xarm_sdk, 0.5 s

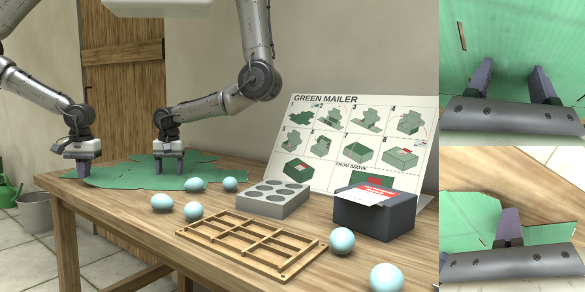R 56 -237 30, 0 -1 -100, -17 -99 1, 0. L -19 12 15, 0 0 -100, -16 -99 0, 58. Base. Camera 1044 96 291, -98 7 -18, 8 100 0
right.set_servo_cartesian([56.5, -237.0, 30.5, 179.6, 0.1, -9.6])
right.set_gripper_position(0)
left.set_servo_cartesian([-18.6, 11.9, 14.9, 180.0, 0.0, -9.3])
left.set_gripper_position(521)
base.move(0.0, 0.0, 0.0)

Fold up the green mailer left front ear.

right.set_servo_cartesian([61.1, -213.5, 63.1, 180.0, 0.2, -9.6])
right.set_gripper_position(1)
left.set_servo_cartesian([-18.6, 11.9, 9.0, 179.9, 0.1, -9.3])
